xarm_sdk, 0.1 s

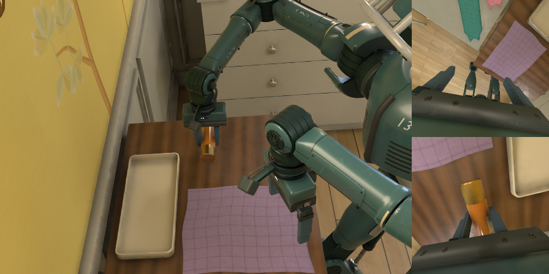R 414 -358 59, 0 0 -100, 93 -36 0, 39. L 400 116 300, 0 0 -100, 0 -100 0, 110. Base. Camera 673 676 1103, -17 -70 -69, -94 33 -10
right.set_servo_cartesian([413.6, -358.5, 59.4, 179.9, -0.1, 68.6])
right.set_gripper_position(300)
left.set_servo_cartesian([400.0, 116.0, 299.7, 180.0, 0.0, 0.0])
left.set_gripper_position(850)
base.move(0.0, 0.0, 0.0)

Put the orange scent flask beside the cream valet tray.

right.set_servo_cartesian([426.2, -310.1, 71.4, 180.1, -0.1, 68.6])
right.set_gripper_position(262)
left.set_servo_cartesian([400.2, 116.2, 299.6, 180.0, 0.0, 0.0])
base.move(0.0, 0.1, 0.0)
